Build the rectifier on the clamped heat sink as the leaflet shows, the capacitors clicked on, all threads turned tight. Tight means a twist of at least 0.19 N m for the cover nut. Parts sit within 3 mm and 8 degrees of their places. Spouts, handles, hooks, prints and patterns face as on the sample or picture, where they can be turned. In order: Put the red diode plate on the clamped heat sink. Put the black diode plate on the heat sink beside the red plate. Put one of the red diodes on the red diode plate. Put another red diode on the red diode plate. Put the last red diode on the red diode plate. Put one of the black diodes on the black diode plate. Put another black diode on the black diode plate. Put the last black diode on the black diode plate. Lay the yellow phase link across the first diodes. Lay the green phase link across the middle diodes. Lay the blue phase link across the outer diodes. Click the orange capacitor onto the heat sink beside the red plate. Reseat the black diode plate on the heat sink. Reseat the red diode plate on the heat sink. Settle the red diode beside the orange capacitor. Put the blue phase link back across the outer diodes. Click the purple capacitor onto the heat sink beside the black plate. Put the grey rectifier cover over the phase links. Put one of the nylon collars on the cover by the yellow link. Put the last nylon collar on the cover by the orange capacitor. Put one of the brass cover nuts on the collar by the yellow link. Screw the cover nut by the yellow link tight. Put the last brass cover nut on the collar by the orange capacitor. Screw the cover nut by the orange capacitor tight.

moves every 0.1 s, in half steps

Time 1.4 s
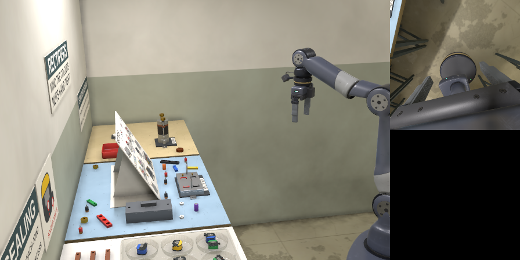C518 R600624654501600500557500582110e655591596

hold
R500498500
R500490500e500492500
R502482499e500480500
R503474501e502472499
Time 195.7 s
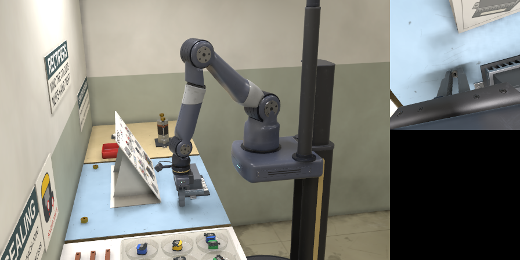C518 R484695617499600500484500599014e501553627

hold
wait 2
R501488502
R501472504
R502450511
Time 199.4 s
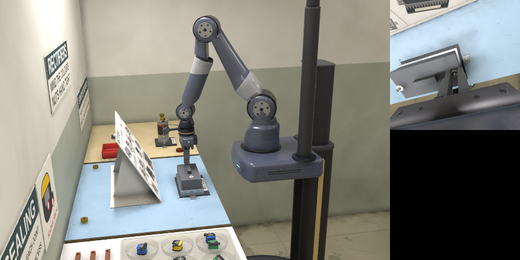C518 R488677673500600500484500599014e510537670

hold
hold
hold
hold
R503500501500500500510
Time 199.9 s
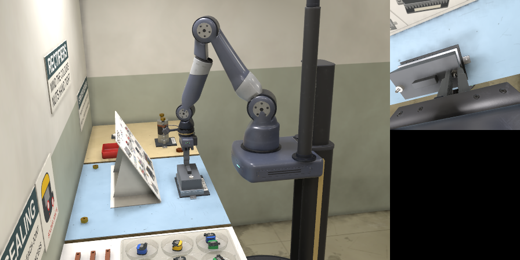C518 R488677673500600500484500599014e510537670

R503500501500500500508
hold
hold
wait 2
R500488500
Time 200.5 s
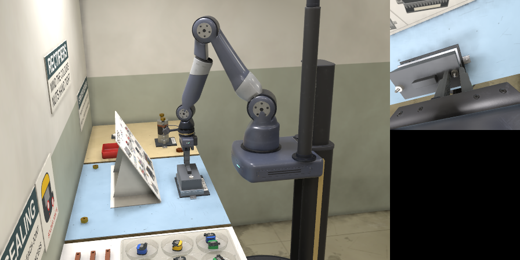C518 R488678673500600500484500599022e510537670

R499478496501500502522
R493468476
R488460453499502503500
R480460429498502504500
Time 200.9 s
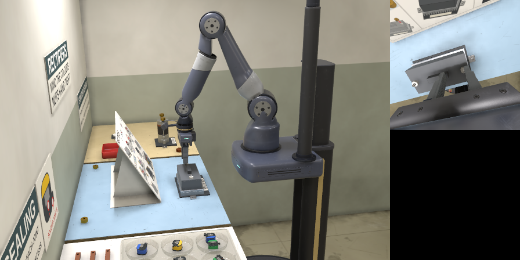C518 R486670666498600500485500599044e516532665

R474466414499502506500
R470472407499504506500
R469476406497504507500
R467482407497504507500
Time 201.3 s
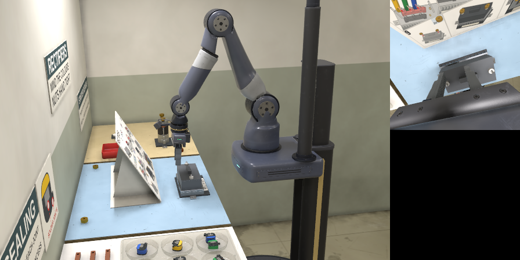C518 R478664645493600500488499599044e521530654

R463488404498506508500
R460494407498506508500
R458496410497506509500
R452500412497508509500
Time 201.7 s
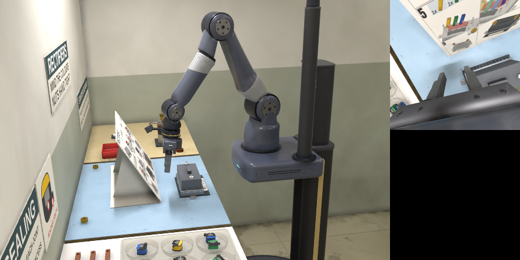C518 R469663625486599500493499600044e519532644

R447504413498508508500
R443510418498508508500
R438514424498508511500
R430518431499506510500
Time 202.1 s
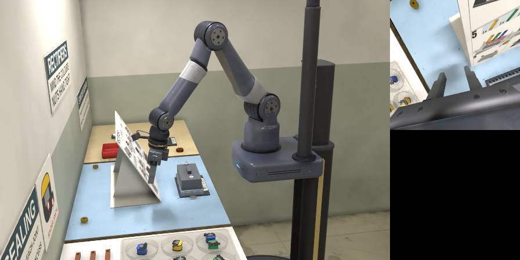C518 R455666606480598501499499600044e513539633

R426522439498506508500
R419524446498506508500
R415526455498506508500
R410526461498506508500
